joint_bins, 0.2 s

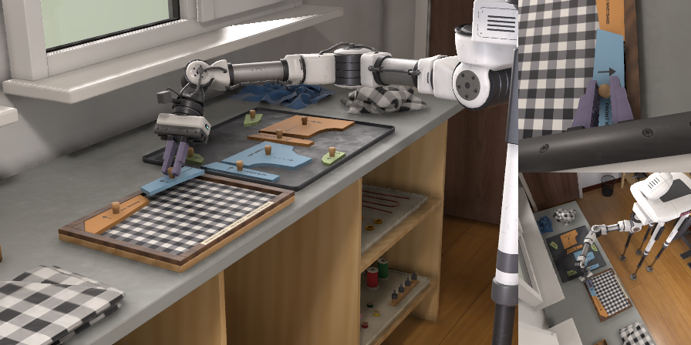R joints 20 86 -88 71 -62 67 -57, 816 307 61, -13 63 -76, 98 20 0, 14. Torso joints 535. Base. Camera -329 1658 670, 53 -78 -33, -83 -55 -3

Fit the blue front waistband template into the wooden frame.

128 126 127 128 127 127 127 1 128 128 128 128
